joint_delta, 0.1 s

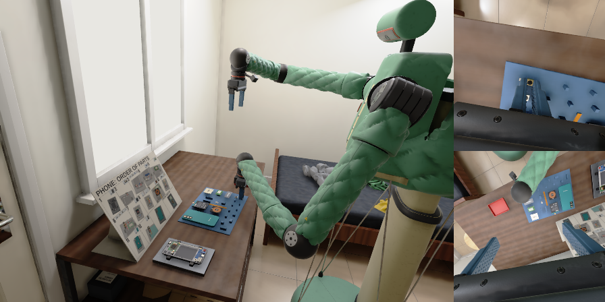R joints 93 22 -82 106 -86 98 -95, 681 81 504, 0 0 -100, 0 100 0, 110. L joints 20 21 -44 106 29 -105 53, 620 61 20, 0 1 -100, -10 99 1, 10. Torso joints 826. Camera 262 1160 720, 36 -86 -36, -91 -41 6

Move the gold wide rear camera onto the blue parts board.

L500500500500500500500515
